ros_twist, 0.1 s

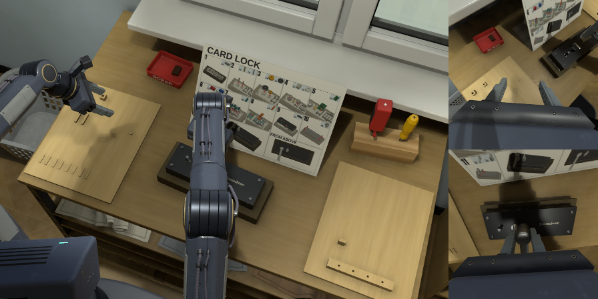R 557 -24 164, 0 0 -100, -6 -100 0, 29. L 567 293 229, 40 -40 -82, -71 -71 0, 68. Base. Camera -81 -298 1413, 46 17 -87, 36 -93 1

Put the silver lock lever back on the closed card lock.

right_twist: {linear: {x: -0.023, y: 0.190, z: -0.021}, angular: {x: 0.02, y: -0.01, z: -0.05}}
right_gripper: {position: 0.000}
left_twist: {linear: {x: 0.000, y: 0.000, z: 0.000}, angular: {x: 0.00, y: 0.00, z: 0.00}}
left_gripper: {position: 0.068}
cmd_vel: {linear: {x: 0.000, y: 0.000}, angular: {z: 0.00}}
